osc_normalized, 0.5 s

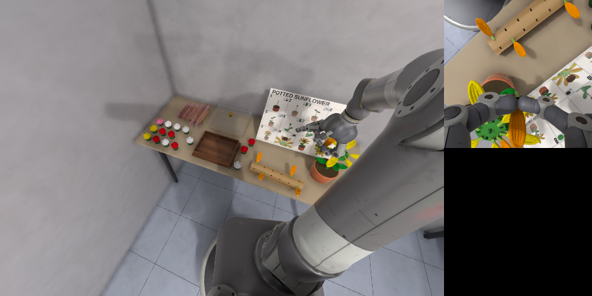R 472 -205 238, 8 3 -100, 85 51 8, 0, tips 0 -13 158, 30 111 167, 0 9 160, -30 110 167. Base. Camera 13 164 811, 58 6 -81, 10 -99 0

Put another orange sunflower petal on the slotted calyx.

[0.075, -0.659, 0.010, -0.019, 0.028, -0.380, 1.00, 0.000, 0.000, 0.000, 0.000, 0.000, 0.000, 0.000, 0.000, 0.000, 0.000, 0.000, 0.000, 0.000, 0.000, 0.000]
